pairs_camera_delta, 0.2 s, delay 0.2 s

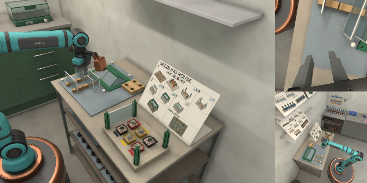R -310 -96 1239, -4 81 59, 38 -53 75, 30. Base. Camera 865, 4 -80 -60

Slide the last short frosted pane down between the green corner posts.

position x=-75 y=-47 z=+52 rotation rx=-0.4 ry=+15.9 rz=+11.9
